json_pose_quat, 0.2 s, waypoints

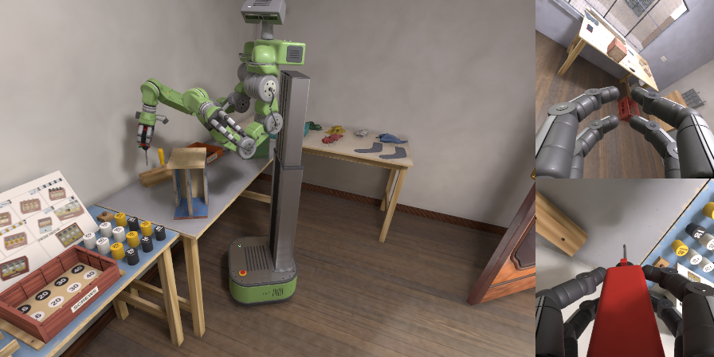R 621 62 1130, 26 4 -97, -2 100 3, 35, tips 17 -26 145, 18 25 145, -18 26 146, -18 -23 145. L 211 559 1328, -54 80 -26, 49 55 68, 12, tips 18 14 147, 18 -14 147, -18 -14 147, -18 14 146. Base. Camera 271 1395 1620, -17 -87 -47, -98 17 5
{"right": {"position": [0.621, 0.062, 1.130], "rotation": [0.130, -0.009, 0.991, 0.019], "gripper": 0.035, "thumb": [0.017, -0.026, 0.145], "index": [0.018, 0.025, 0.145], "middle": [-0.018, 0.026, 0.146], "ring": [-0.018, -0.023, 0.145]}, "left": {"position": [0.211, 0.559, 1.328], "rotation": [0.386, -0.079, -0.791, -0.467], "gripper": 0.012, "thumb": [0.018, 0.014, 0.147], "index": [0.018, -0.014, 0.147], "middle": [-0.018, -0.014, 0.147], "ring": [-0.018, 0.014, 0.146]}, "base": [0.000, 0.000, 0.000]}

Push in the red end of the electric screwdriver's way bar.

{"right": {"position": [0.630, 0.031, 1.118], "rotation": [0.123, 0.073, 0.990, 0.006], "gripper": 0.020, "thumb": [0.018, 0.014, 0.124], "index": [0.021, -0.027, 0.111], "middle": [-0.015, -0.027, 0.111], "ring": [-0.015, 0.027, 0.111]}, "left": {"position": [0.211, 0.558, 1.328], "thumb": [0.018, 0.014, 0.146], "index": [0.018, -0.014, 0.146], "middle": [-0.018, -0.014, 0.146], "ring": [-0.018, 0.014, 0.147]}}
